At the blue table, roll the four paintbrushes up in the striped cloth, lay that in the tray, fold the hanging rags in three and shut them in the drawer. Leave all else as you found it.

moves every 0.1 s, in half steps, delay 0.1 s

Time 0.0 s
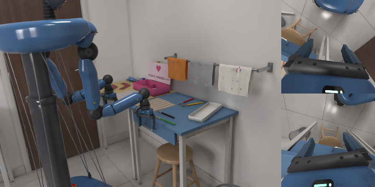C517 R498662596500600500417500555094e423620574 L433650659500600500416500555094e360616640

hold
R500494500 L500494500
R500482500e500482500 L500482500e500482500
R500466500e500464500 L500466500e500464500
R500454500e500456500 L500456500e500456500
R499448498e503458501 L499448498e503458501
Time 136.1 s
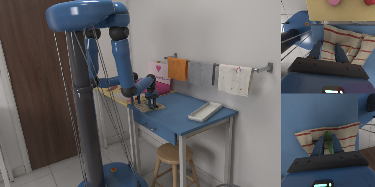C517 R512658672500600500407500464029e474597602 L478657702500600500593500536046e401597680

hold
hold
hold
R500500500500500500495
hold
hold
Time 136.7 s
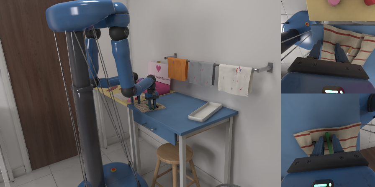C517 R512659672500600500407500464024e474597602 L478657702500600500593500536046e401597680

R499500498500500500495
hold
R500500500500500500495
hold
R500498500500500500496
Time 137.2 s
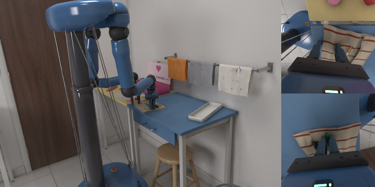C517 R512659672500600500407500464014e474597602 L478657702500600500593500536046e401597680

hold
R500500500500500500496
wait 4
R499498503
R499496503
R500496504
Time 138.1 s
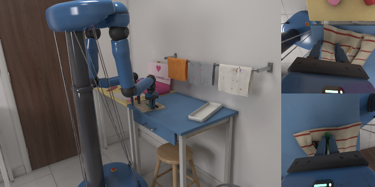C517 R512658672500600500407500464013e474597602 L478657702500600500593500536046e401597680

R502498506
R502498506
R502498506
R502500506
R503500508
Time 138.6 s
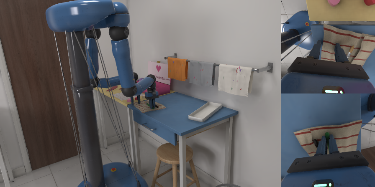C517 R512658674500600500407500464013e474597603 L478657702500600500593500536046e401597680

R504498507
R504500507
R505500508
R505500508
R508500509
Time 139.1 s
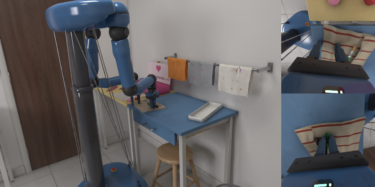C517 R513658676500600500407500464013e475597605 L478657702500600500593500536046e401597680

R508500509499502498500
R508500509
R508500509500500500500
hold
hold
